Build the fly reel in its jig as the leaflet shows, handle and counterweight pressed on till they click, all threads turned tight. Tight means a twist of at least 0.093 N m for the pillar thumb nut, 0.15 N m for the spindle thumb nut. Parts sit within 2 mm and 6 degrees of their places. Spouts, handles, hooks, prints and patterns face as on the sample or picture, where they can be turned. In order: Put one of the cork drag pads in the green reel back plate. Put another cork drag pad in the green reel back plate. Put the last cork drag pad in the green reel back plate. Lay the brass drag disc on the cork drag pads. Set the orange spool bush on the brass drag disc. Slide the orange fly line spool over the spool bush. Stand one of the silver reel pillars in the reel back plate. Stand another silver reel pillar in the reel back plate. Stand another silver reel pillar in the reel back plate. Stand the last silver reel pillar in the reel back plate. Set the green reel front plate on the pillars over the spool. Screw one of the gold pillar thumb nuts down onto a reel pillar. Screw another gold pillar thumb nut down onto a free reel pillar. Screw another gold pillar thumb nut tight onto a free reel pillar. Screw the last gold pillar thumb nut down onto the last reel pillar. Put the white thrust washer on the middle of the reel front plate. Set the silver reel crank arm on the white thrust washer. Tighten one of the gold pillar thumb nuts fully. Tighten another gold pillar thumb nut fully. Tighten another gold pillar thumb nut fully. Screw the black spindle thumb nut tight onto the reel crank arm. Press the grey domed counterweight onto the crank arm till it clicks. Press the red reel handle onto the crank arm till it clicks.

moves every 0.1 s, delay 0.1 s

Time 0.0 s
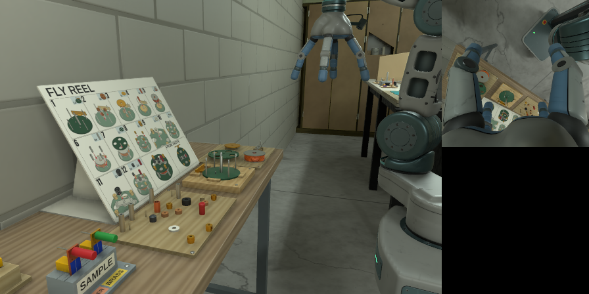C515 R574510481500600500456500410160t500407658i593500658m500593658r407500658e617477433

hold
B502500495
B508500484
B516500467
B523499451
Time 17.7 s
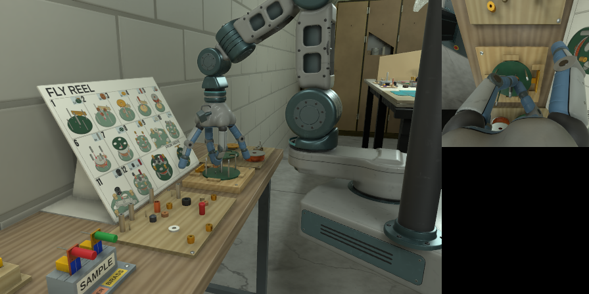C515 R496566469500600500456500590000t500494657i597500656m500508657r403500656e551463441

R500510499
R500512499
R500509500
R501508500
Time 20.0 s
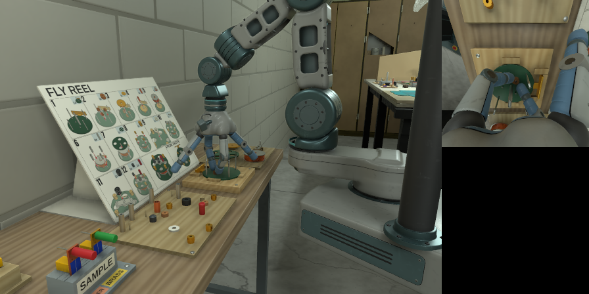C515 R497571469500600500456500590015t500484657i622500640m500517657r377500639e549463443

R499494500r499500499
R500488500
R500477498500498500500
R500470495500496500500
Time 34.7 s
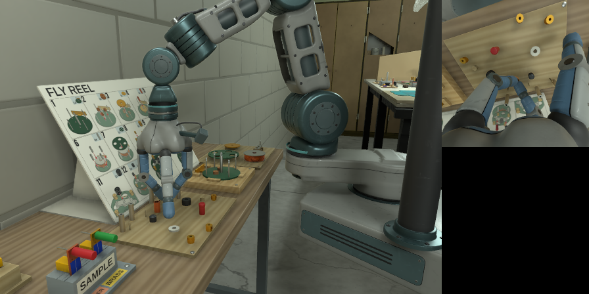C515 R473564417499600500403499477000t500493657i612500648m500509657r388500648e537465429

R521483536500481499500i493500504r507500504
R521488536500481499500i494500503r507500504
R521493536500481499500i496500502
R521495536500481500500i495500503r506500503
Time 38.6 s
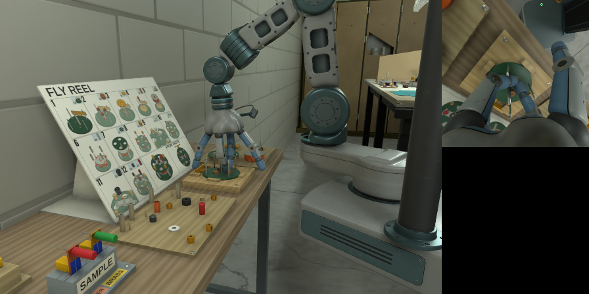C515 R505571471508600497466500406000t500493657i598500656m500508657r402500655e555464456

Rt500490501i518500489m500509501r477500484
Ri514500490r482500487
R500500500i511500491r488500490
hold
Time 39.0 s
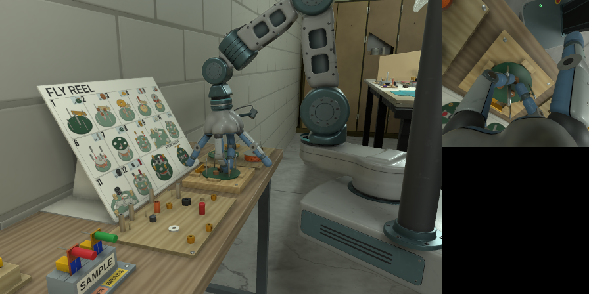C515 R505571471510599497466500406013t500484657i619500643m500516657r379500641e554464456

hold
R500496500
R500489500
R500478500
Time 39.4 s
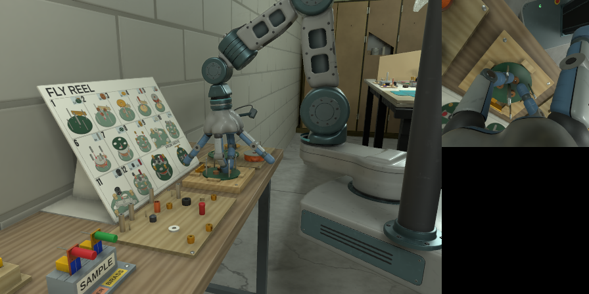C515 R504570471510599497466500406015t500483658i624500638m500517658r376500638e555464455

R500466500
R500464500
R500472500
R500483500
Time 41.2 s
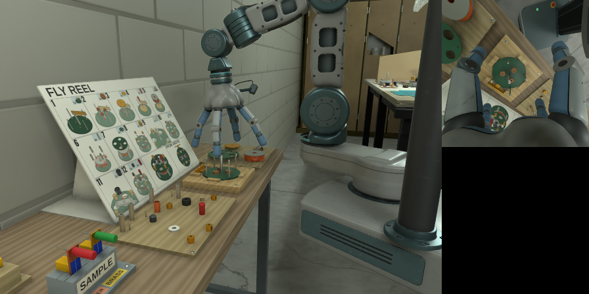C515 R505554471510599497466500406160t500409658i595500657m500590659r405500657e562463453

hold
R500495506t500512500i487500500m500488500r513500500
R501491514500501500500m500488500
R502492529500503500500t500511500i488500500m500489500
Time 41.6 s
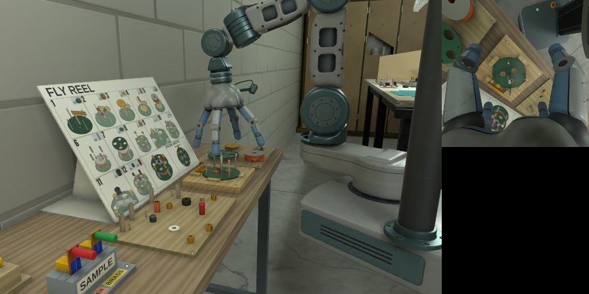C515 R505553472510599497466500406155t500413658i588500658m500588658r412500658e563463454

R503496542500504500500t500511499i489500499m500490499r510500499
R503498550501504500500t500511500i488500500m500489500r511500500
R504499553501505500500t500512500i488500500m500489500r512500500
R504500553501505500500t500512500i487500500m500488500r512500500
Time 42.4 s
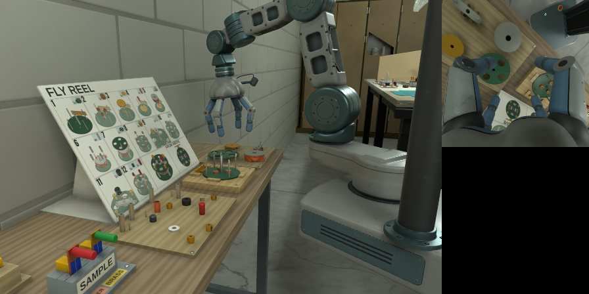C515 R508551513510599496454501411100t500442658i559500657m500562658r438500658e554467473

R503502553502504502500t500505500i495500500m500488500r512500500
R504505551502504503500t500504500i495500500m500495500r505500500
R504509549502505503500i496500500m500495500r505500500
R503512543502504503500t500506499i492500499m500493499r507500499
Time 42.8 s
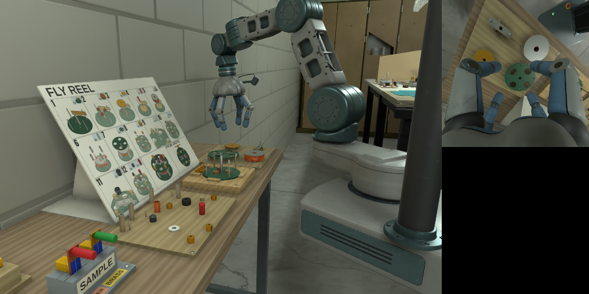C515 R510553535507600496448501415081t500451658i551500658m500550658r449500658e551473486

R502514536502503503500t500501500i498500500m500498500r503500500
R502517530503503503500
R501521525502503503500
R500521516502501503500m500501500
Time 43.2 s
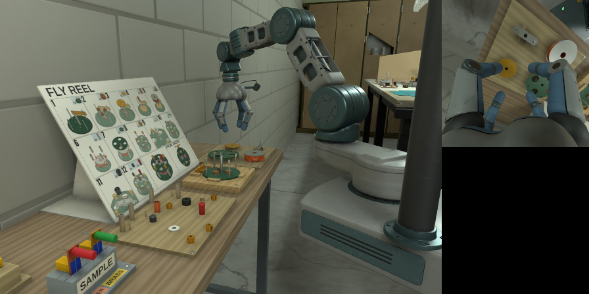C515 R511559550503600499444501417076t500453657i547500657m500547658r453500658e550479495

R501517509502501503500
R501509503
R500503500500500501500
hold
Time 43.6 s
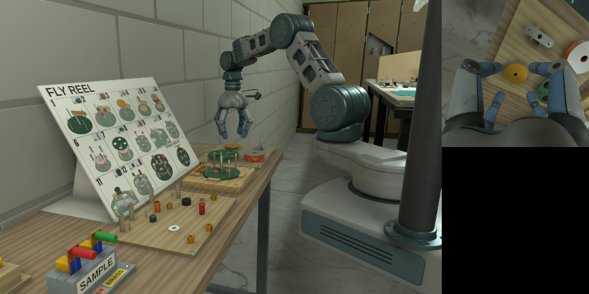C515 R511565554500600500443500418077t500452658i548500657m500548658r453500658e550480497

hold
R500506500
R500513500
R500520499
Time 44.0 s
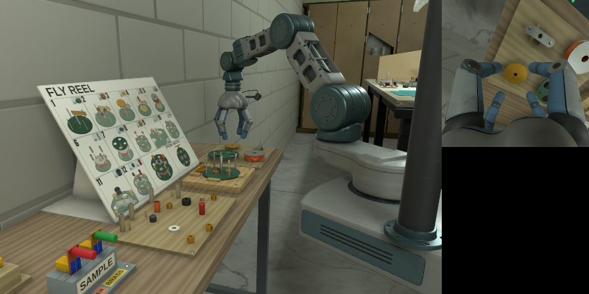C515 R511567554500600500443500418077t500452658i548500657m500548658r453500658e550481497

R500521499
R500517499
R500511500
R500505500
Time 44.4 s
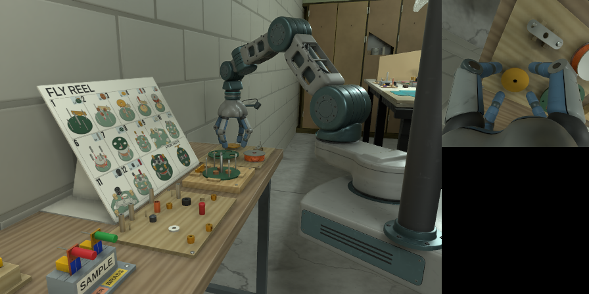C515 R511575553500600500443500418077t500452658i548500657m500548658r453500658e549483499

hold
hold
Rt500506500i494500500m500494500r506500500
Rt500512500i488500500m500488500r512500500
Rt500512500i488500500m500488500r512500500
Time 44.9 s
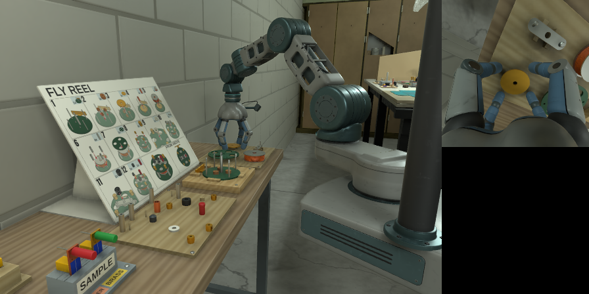C515 R511576553500600500443500418072t500455658i546500657m500546658r455500658e549483499

Rt500501500i498500500m500498500r502500500
Rt500505499i492500498m500492498r509500498
Rt500511496i484500494m500483494r517500494
Rt500518494i475500491m500475491r525500491
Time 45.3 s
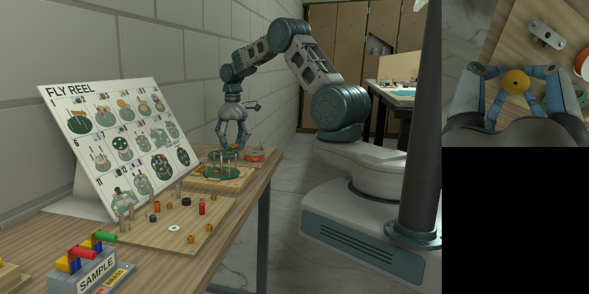C515 R511575553500600500443500418054t500463657i537500657m500537657r464500657e549483499

hold
R500499500t500514495
R500495500r522500491
R500488499
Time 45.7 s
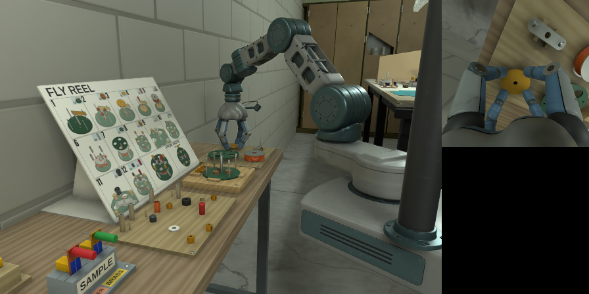C515 R511575553500600500443500418051t500465657i535500657m500535657r465500657e549483498

R500478493
R498469484
R496468471500501500500
R495473460
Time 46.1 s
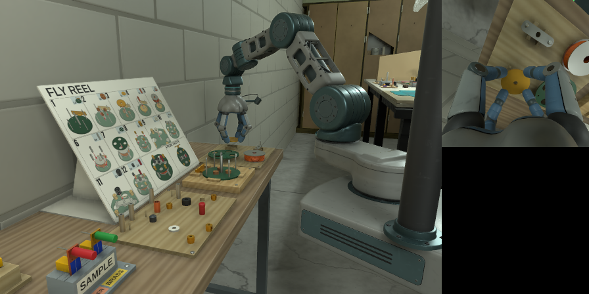C515 R510565549500600500443500418051t500465657i535500657m500535657r465500657e551477492

R495480453500502500500
R494486450
R493491448499501499500
R494495448499501499500
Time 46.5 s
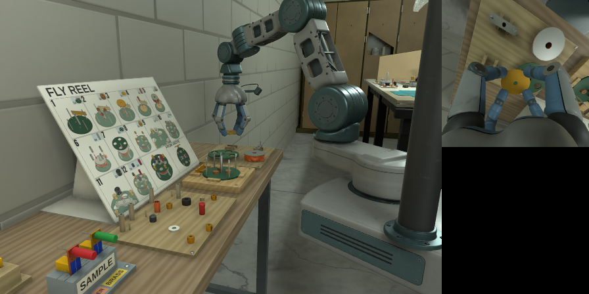C515 R508557529499600501441500419051t500465657i535500657m500535657r465500657e555468477

R494498448499502500500
R494499448499502500500
R493499448
R493500448499501500500
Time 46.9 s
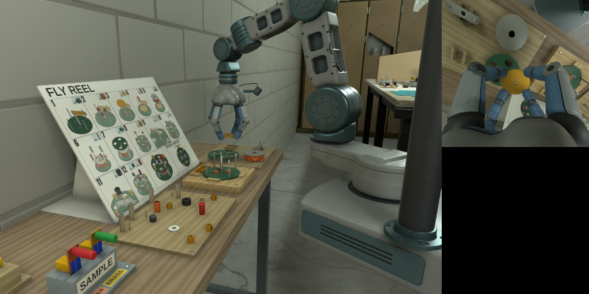C515 R505557507500600501439500421051t500465657i535500657m500535657r465500657e559464465

R494500448499502500500
R494500449
R494499452499501499500
R494500456499501499500
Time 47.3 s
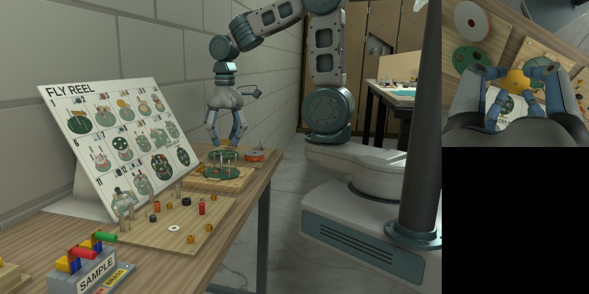C515 R502557485500600500437500422051t500465657i535500657m500535657r465500657e563463455

R496500467e502500485
R498500479t500510497i485500494m500484494r516500494
R499500490500500500500t500490505i516500507m500516507r484500507
hold
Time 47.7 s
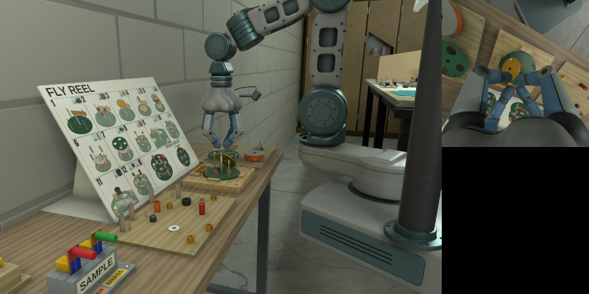C515 R500557472500600500436500423015t500480652i514500649m500514649r487500649e563463451

hold
hold
R500500500
hold
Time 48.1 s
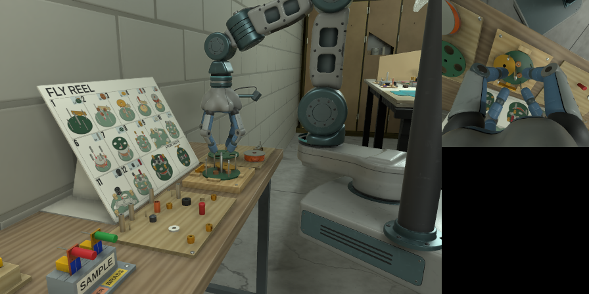C515 R500557472500600500436500423046t500468657i533500657m500532657r468500657e563463451

hold
hold
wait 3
Rt500496501i505500502m500503501r495500502
Rt500482505i523500505m500518505r476500505
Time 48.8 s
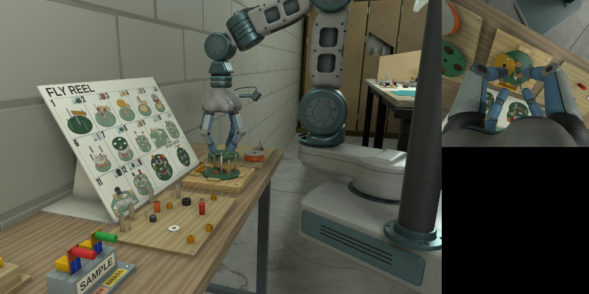C515 R500557472500600500436500423046t500467657i533500657m500533657r467500657e563463451

Rt500461505i552500502m500536505r447500502
Rt500449500i576500486m500552500r424500486
Rt500460496i563500482r437500482
Rt500477495i539500483m500529495
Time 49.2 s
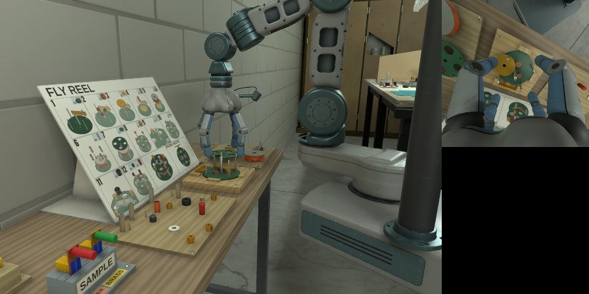C515 R500557472500600500436500423130t500423662i591500658m500572662r409500658e563463451

Rt500490497i517500489m500514496r483500490
Ri510500492r489500492
Ri509500493r491500493
R500500501500503500500t500511500m500489500
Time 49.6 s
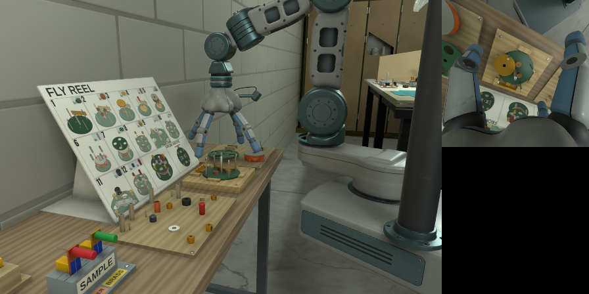C515 R500557472500600500436500423160t500407658i619500642m500592658r380500642e563463451

R501500501500508500500i504500497
R501500502500513500500t500511499m500489499
R501500503500517500500t500510499m500490499
R501500503500518500500t500511499m500490499
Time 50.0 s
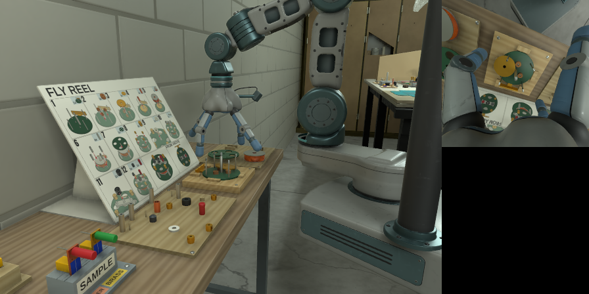C515 R501557473500600500426500432142t500420658i624500638m500581658r376500638e563463450

R501500503500518500500t500512500m500488500
R501500503500518500500t500513500m500488500
R501500503500518500500t500513500m500487500
R501500503500519500500t500512500m500488500
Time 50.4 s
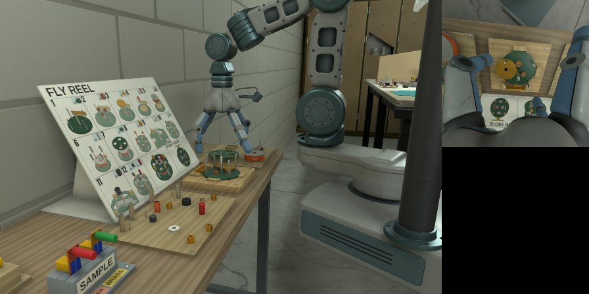C515 R501557474500600500411500455113t500435657i624500638m500567657r376500638e563463449

R501500503500519500500t500512500m500488500
R502500503500518500500t500512500m500488500
R502500503500518500500t500506500m500488500
R501500503500518500500t500505500m500495500
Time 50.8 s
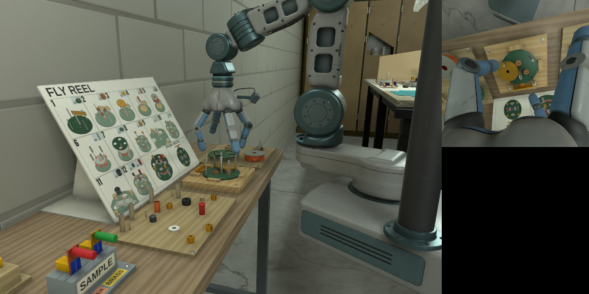C515 R502557475500600500402500481085t500450657i624500638m500553657r376500638e562463448

R501500503500518500500t500503500m500495500
R501500503500518500500t500504499m500495499
R501500503500518500500t500511497i497500502m500482496r502500502
R501501503500518500500t500504499i499500500m500494499r500500499
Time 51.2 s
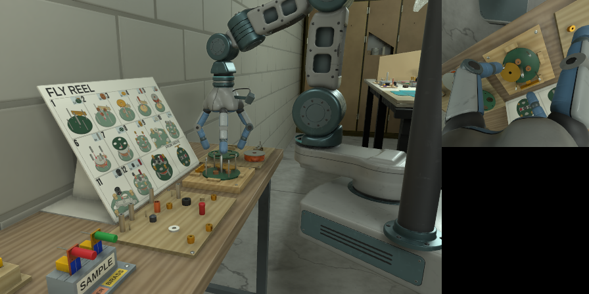C515 R502557477500600500400500508073t500454657i624500638m500546657r376500638e561463447

R501501503500518500500t500498501i501500499m500502501
R502500503500518500500
R502500503500518500500
R501500503500518500500
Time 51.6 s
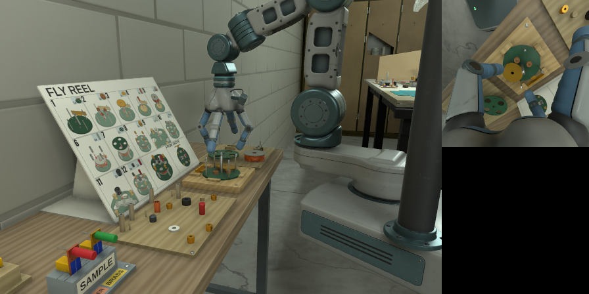C515 R503557478500600500406500535071t500455657i624500638m500544657r376500638e561463446

R501500503500518500500
R501500503500518500500
R501500503500518500500
R501500503500517500500
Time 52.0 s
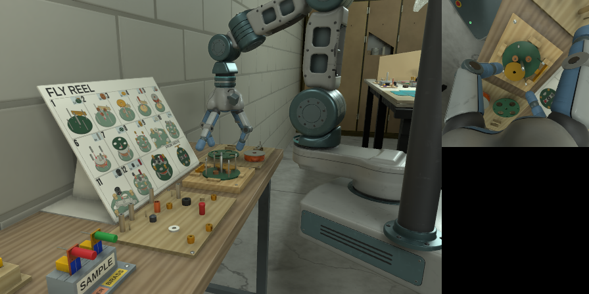C515 R503557479500600500419500559072t500454657i625500638m500545658r376500638e560463445

R501500503500515500500
R501500502500510500500
hold
R500500500500501500500
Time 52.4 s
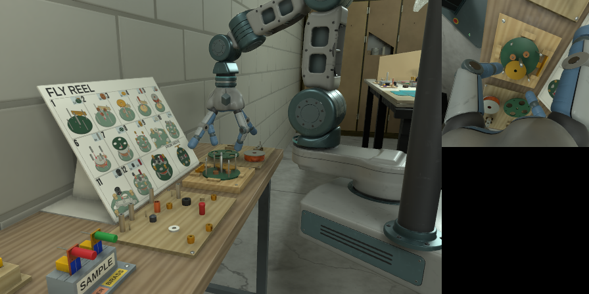C515 R503557480500600500431500572072t500454657i625500638m500545658r376500638e559463445

hold
hold
R501505501499499501500
R501510501498499502500
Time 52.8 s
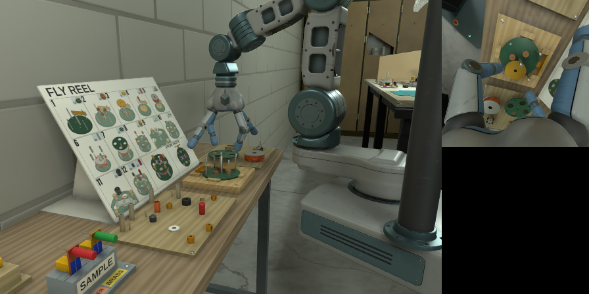C515 R503557480500600499431500573072t500454657i625500638m500545658r376500638e559463445

R501515501496499503500
R501518501496499504500
R501520501496499504500
R500519500497500504500
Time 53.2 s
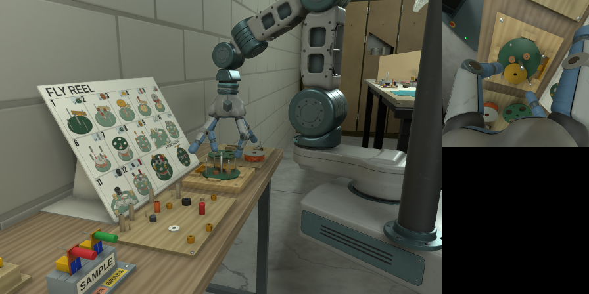C515 R504564481495600494430501572072t500454657i625500638m500546658r376500638e557463449

R500518501497500503500
R501515501496500503500
R501511501496500504500
R501506500497500504500
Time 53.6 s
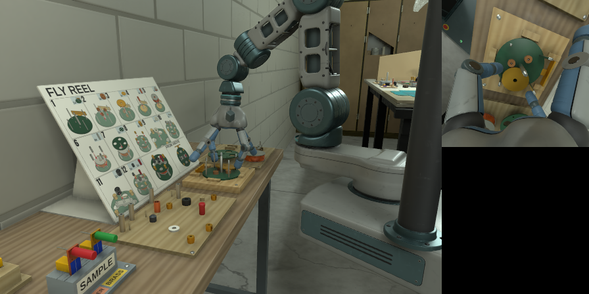C515 R504571481491599489430501572072t500454657i625500638m500546658r376500638e555464453

R500503499
R500501500499500501500
hold
hold
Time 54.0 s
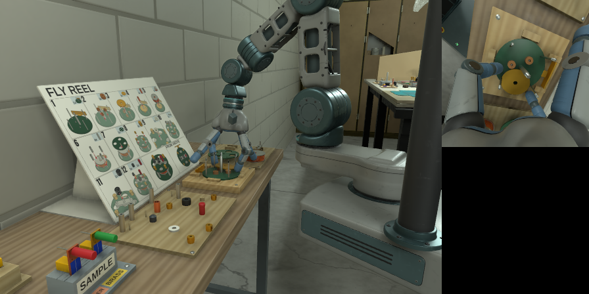C515 R504572480488598487430501571072t500454657i625500638m500546658r376500638e556464454

R500500500
hold
Rt500511500m500488500
hold
Rt500511500m500489500
Rt500503499i498500501m500495498r501500500
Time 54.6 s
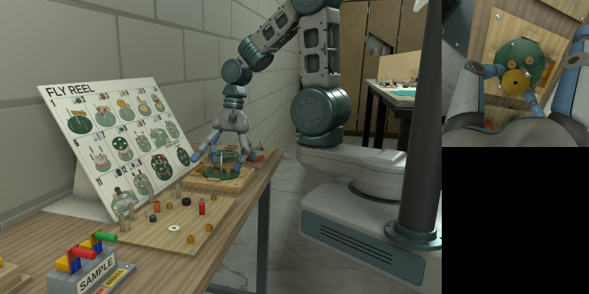C515 R504572480488598487430501572055t500463657i625500638m500537658r376500638e556464454

Rt500505498i494500505m500490496r503500503
Rt500508497i493500506m500484494r507500506
R500499500i493500505m500488496
R500496501t500507498i493500505m500487496r507500505
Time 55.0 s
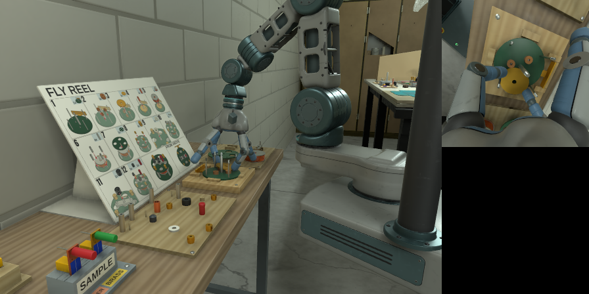C515 R503572481488598487430501572046t500467656i619500642m500532656r380500642e556464454

R500489501501500499500t500507498i493500505m500487496r507500505
R500482501502500498500i493500505r507500505
R500477499503500497500i493500504r507500505
R500474499504500497500t500509497i493500504r507500505
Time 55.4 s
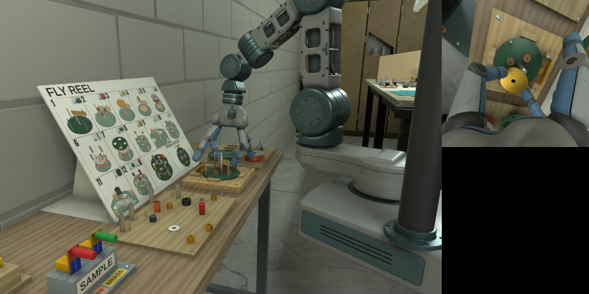C515 R503567481489599489430501572045t500467656i611500648m500531656r388500648e558463450

R500474498504499496500i494500504r507500504
R499475497504498496500r507500504
R496482491504494497500i496500503r506500503
R493491483504488497500i494500503r506500503
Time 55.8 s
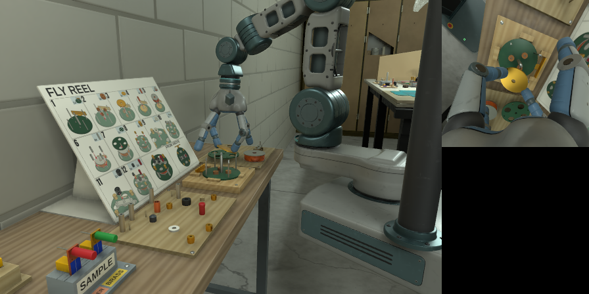C515 R503556480494600495429500570045t500467656i605500652m500531656r396500653e562463445

R492499480504486497500i493500504r506500503
R493501483504488497500
R497501489503493497500
R499500496
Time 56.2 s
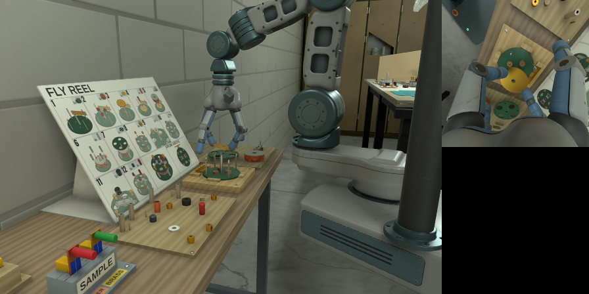C515 R501555473499600500417500556045t500467656i598500656m500531656r402500656e561463443

hold
hold
hold
R499500500499500498500
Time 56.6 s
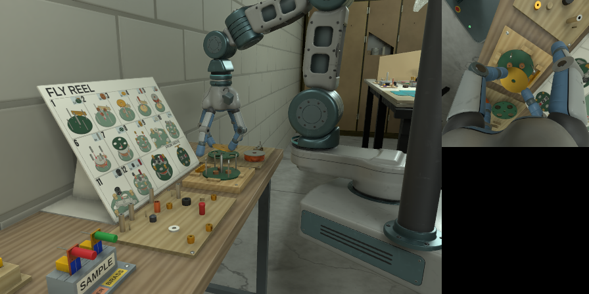C515 R500556472500600500417500556045t500467656i597500656m500531656r402500656e560463443

R498501500499500495500
R498503500499500494500
R498503500500500494500
R498502500500500495500
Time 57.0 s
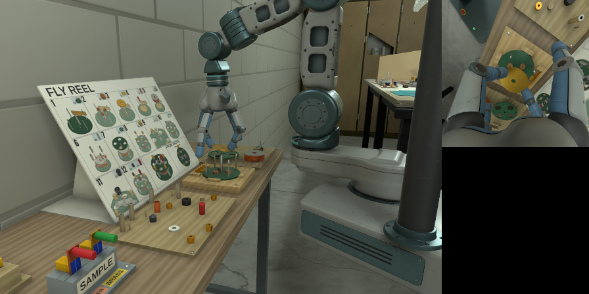C515 R500556472507600499417506556045t500467656i597500656m500531656r402500656e555463444

R497502500499500495500
R497503501499500494500
R498503501500500494500
R498502500500500494500
